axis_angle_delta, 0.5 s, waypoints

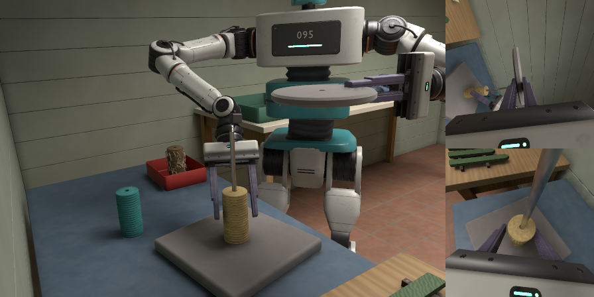R 596 -92 99, 57 24 -79, 39 -92 0, 74. L 555 141 364, 59 -81 0, 0 0 100, 16. Base. Camera 1274 136 461, -90 -33 -28, -33 94 -5

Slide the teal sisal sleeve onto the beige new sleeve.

right position: -4.4 -2.6 6.0; gripper: 10.0
left position: 0.0 0.0 0.0; rotation: -0.79 -0.61 0.00 0.3; gripper: 0.6
base: 0.0 0.0 0.0
